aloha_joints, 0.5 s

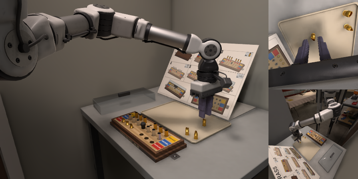R joints -17 98 108 89 81 72 45, 745 -238 56, -1 1 -100, -91 42 1, 22. Torso joints 665. Base. Camera 73 -390 374, 79 52 -32, 53 -84 -6
[-0.292, 1.713, 1.892, 1.551, 1.411, 1.263, 0.792, 0.20, 0.665, 0.000, 0.000, 0.000]

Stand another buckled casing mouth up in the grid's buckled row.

[-0.294, 1.706, 1.899, 1.553, 1.423, 1.250, 0.789, 0.20, 0.665, 0.000, 0.000, 0.000]
